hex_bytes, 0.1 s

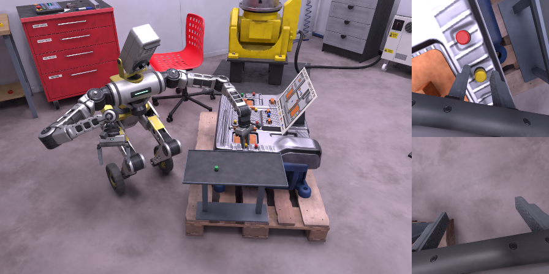R -417 892 1093, 4 89 -45, -100 0 -9, 110. L 219 1039 1422, 10 99 -10, -66 -1 -75, 34. Base. Camera 1505, 0 57 82, 100 1 0

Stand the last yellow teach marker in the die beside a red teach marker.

8008008008008008000008038007E8800800800B1A800800800
